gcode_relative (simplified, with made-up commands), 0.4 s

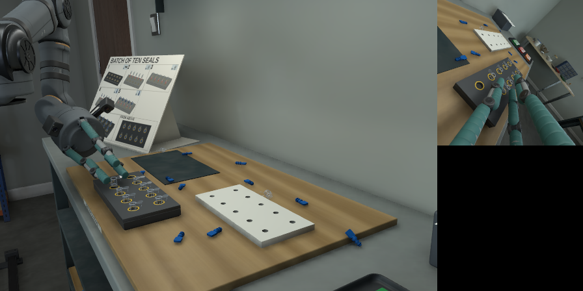R 376 -97 63, 19 -93 -30, 3 -30 95, 27. Base. Camera 223 -794 278, 47 85 -25, 87 -49 -4

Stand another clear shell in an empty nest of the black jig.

G91 G1 X-0.3 Y-1.2 Z-4.4 A-2.1 B-0.1 C0.0 S25.1
